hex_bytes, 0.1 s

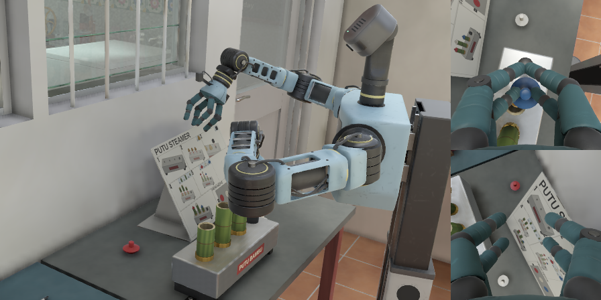R -53 479 1586, -46 82 -35, -60 0 80, 45, tips 19 -31 131, 19 31 130, -19 31 131, -19 -31 131. L 115 595 1397, 17 83 53, 95 0 -32, 0, tips 19 5 130, 19 -8 131, -19 -14 131, -19 13 131. Base. Camera 826, 2 33 94, 100 -7 0

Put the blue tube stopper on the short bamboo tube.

8047FB8018008008009708008008008008008008008008008008008007C67E181580D7FD7ECFFF800800800800800800800800800800800800800800800
